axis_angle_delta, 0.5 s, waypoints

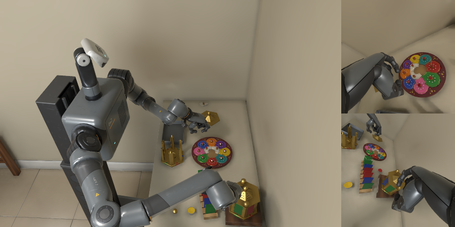R 610 -210 1026, 1 0 -100, 36 93 1, 11, tips 17 27 108, 26 64 109, 6 44 75, -13 40 66. L 440 243 920, 0 1 -100, -87 -50 0, 9, tips 17 -28 107, 26 -64 109, 6 -44 75, -13 -41 66. Base. Camera 590 -847 2050, -19 72 -67, 98 20 -6

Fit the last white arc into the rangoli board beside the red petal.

right position: 0.0 0.1 0.0; rotation: -0.18 0.31 0.93 0.1; gripper: 0.9; thumb: 0.0 0.2 -0.1; index: 0.0 0.0 0.0; middle: 0.0 0.0 0.0; ring: 0.0 0.0 0.0
left position: 0.0 0.1 0.0; rotation: -0.19 0.08 0.98 0.1; gripper: 0.9; thumb: 0.0 0.0 0.0; index: 0.0 0.0 0.0; middle: 0.0 0.0 0.0; ring: 0.0 0.0 -0.1
base: 0.0 0.0 3.9
